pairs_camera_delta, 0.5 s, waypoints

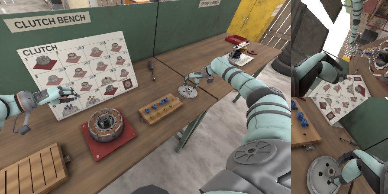R 280 -71 788, -5 70 71, -77 -48 42, 42, tips 12 12 105, 20 67 106, 5 67 105. L -277 0 482, 38 9 92, -74 62 25, 5, tips 13 -27 105, 13 -52 106, 6 -37 62. Base. Head -29 41. Camera 551, 5 -70 -71

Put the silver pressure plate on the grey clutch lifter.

R: position x=-1 y=+21 z=+19 rotation rx=+0.1 ry=+0.9 rz=-0.2 grip=+1 thumb thumb_x=+0 thumb_y=+0 thumb_z=+0 index index_x=+0 index_y=+0 index_z=+0 middle middle_x=-1 middle_y=+1 middle_z=+0 | L: position x=+0 y=+0 z=+0 grip=+1 thumb thumb_x=+0 thumb_y=+0 thumb_z=+0 index index_x=+0 index_y=+0 index_z=+0 middle middle_x=+0 middle_y=+0 middle_z=+0 | base forward=+0 left=+0 turn_left=+0.0
